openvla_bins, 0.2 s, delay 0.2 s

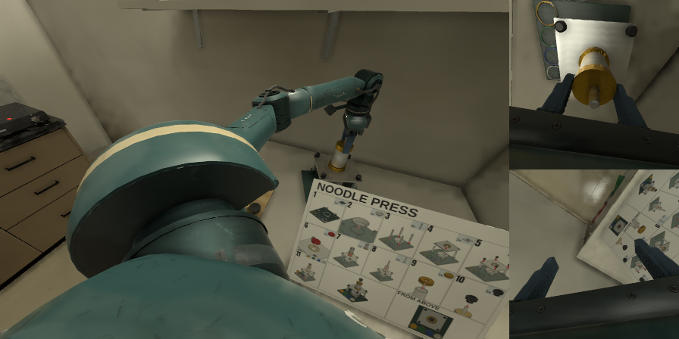R 382 182 141, 0 75 66, -40 -61 69, 110. L 321 -88 657, 4 74 67, 25 -66 71, 57. Base. Head 66 42. Camera 589, 0 -75 -66

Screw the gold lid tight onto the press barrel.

128 128 128 128 128 128 255 127 128 128 128 128 128 110 128 128 128 128 128
